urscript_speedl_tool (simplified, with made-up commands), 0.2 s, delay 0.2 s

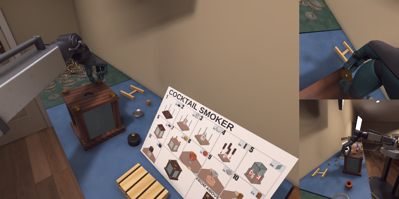R -256 378 732, 0 100 0, 41 0 91, 24, tips 15 28 121, 23 67 123, 6 68 122, -8 31 78, -18 32 70. Base. Camera 1457, -1 56 83, 100 2 0

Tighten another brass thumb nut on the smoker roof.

speedl(in_tool([0.000, 0.000, 0.000, 0.00, 0.00, 0.00]), a=5)
rq_move(243)
set_thumb([0.000, 0.000, 0.000])
set_index([0.000, 0.000, 0.000])
set_middle([0.000, 0.000, 0.000])
set_ring([0.000, -0.002, -0.007])
set_little([-0.001, -0.001, -0.014])
set_base([0.000, 0.000, 0.00])
